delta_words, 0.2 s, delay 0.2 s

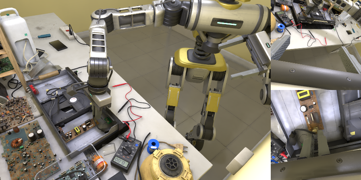R -121 525 435, -11 99 -8, -62 0 79, 10. L 315 295 486, -90 43 4, -12 -36 93, 110. Camera 610, 3 67 74, 100 -5 0

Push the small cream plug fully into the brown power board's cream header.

R left 2 down 3 away 3 tipaway 1 ccw 5 tipright 3 close 10
